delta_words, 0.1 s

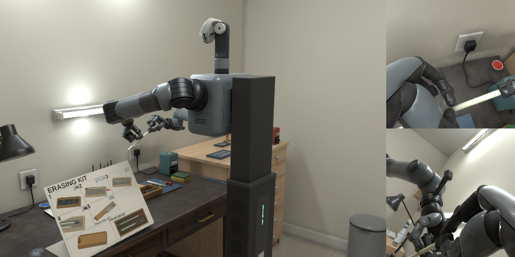R -238 395 2076, -58 46 -67, -39 -88 -27, 0, tips 15 35 123, 24 52 124, 6 44 67, -13 41 59. L -288 446 2013, 64 74 22, 68 -41 -60, 0, tips 17 -35 108, 24 -52 110, 6 -45 63, -14 -43 57. Base. Camera 696, 0 19 98, 100 0 0

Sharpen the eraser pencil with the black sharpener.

R left 2 down 5 near 2 tipnear 4 cw 3 tipright 5t504514495i499485493m500500498r500500499 L right 0 tipaway 0 open 1t501494497i500505497m500500500r500500500 B500500500
